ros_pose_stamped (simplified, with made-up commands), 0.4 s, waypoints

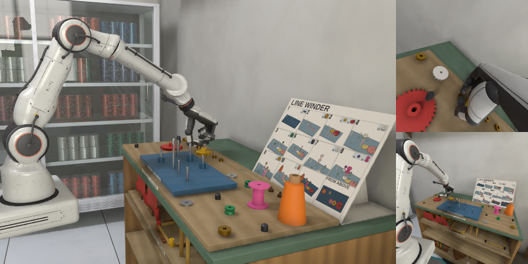R 723 21 30, -1 0 -100, 100 0 -1, 1, tips 24 49 155, 26 80 157, 9 62 97, -14 57 87, -30 57 78. Base. Camera -91 -1173 389, 55 81 -20, 83 -56 2
pose: {position: {x: 0.7232, y: 0.0214, z: 0.0301}, orientation: {x: -0.707, y: -0.707, z: 0.003, w: 0.001}}
gripper: {position: 0.0006}
thumb: {thumb_x: 0.0244, thumb_y: 0.0489, thumb_z: 0.1548}
index: {index_x: 0.0260, index_y: 0.0802, index_z: 0.1572}
middle: {middle_x: 0.0092, middle_y: 0.0616, middle_z: 0.0968}
ring: {ring_x: -0.0139, ring_y: 0.0570, ring_z: 0.0866}
little: {little_x: -0.0298, little_y: 0.0567, little_z: 0.0781}
base: {forward: 0.0000, left: 0.0000, turn_left: 0.000}

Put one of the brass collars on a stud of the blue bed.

pose: {position: {x: 0.6878, y: -0.0084, z: 0.0750}, orientation: {x: -0.707, y: -0.707, z: 0.000, w: 0.000}}
gripper: {position: 0.0000}
thumb: {thumb_x: 0.0252, thumb_y: 0.0545, thumb_z: 0.1527}
index: {index_x: 0.0269, index_y: 0.0750, index_z: 0.1548}
middle: {middle_x: 0.0092, middle_y: 0.0626, middle_z: 0.0903}
ring: {ring_x: -0.0138, ring_y: 0.0586, ring_z: 0.0802}
little: {little_x: -0.0304, little_y: 0.0586, little_z: 0.0732}
base: {forward: -0.0001, left: 0.0001, turn_left: 0.000}
